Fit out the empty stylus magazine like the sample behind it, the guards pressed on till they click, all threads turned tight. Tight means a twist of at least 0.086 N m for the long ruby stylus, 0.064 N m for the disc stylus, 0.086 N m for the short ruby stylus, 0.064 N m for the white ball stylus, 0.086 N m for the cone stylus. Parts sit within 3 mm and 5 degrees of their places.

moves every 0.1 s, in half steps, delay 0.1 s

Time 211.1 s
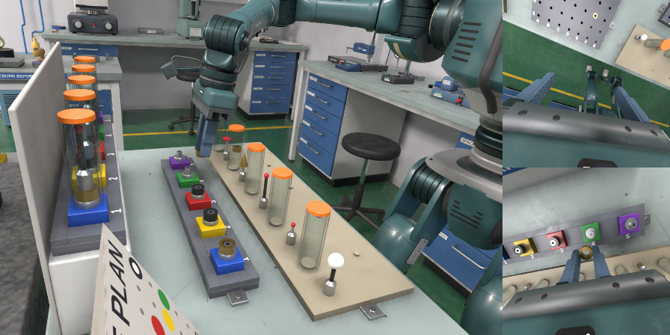C525 R479571411485599495463499593023e518501479 L585518314500600500449500586110e657453298

R472520505
hold
hold
hold
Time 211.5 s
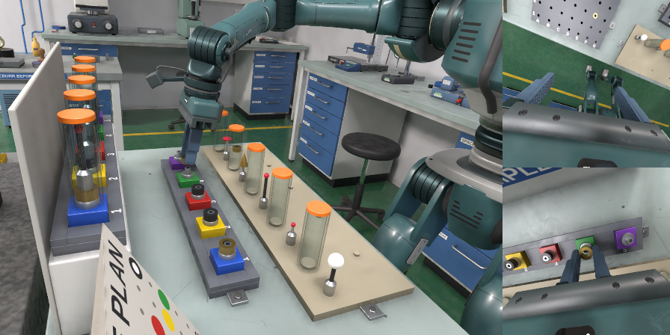C525 R475574411484599495463499593023e518502478 L585518314500600500449500586110e657453298

hold
hold
R501498499
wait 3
R501506499
R501510499
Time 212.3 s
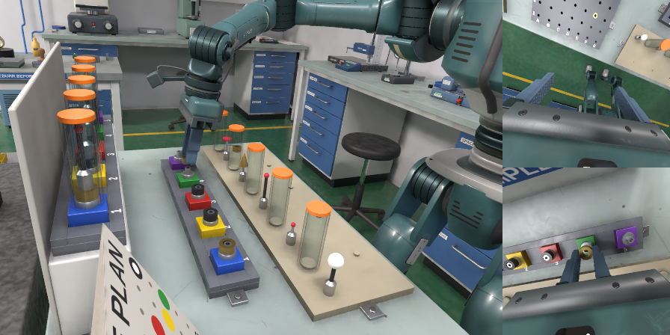C525 R475573411484599495463499593023e518502478 L585518314500600500449500586110e657453298

R500512500
R500510500
R500510500
R500510500
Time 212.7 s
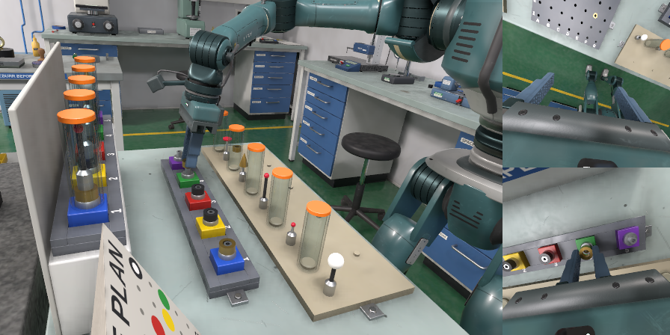C525 R476576411484599495463499593023e518503478 L585518314500600500449500586110e657453298

hold
R499502501
hold
hold
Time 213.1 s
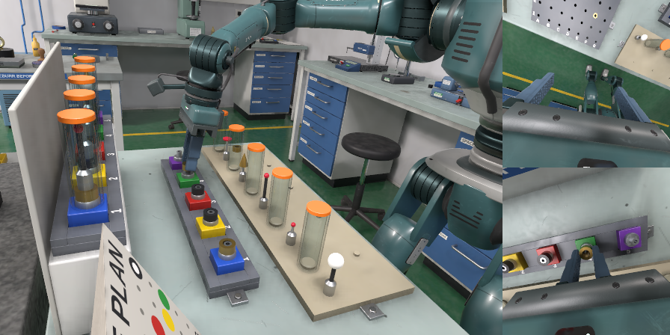C525 R475577411484599495463499593023e518504478 L585518314500600500449500586110e657453298

R500508500
R500516500
R500514500
R500504500500500500513
